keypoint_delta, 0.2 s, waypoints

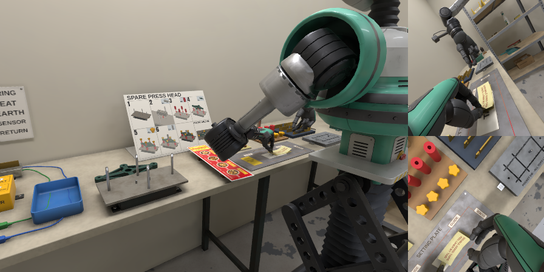R 451 307 1123, -63 65 -43, 53 76 37, 14, tips 15 32 124, 24 61 125, 6 61 126, -10 40 66, -21 40 59. L 316 384 1034, 39 88 27, -65 47 -59, 0, tips 16 -41 124, 18 -52 125, 6 -45 62, -10 -43 56, -22 -42 51. Base. Camera 424, 1 31 95, 100 -3 0

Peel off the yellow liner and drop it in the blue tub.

R500500499497496499502503502t499500500i500500500m500501499r500500500l500500500 L504489502496503497502499503t501491497i500509497m500500500r500500500l501501500 B500499500
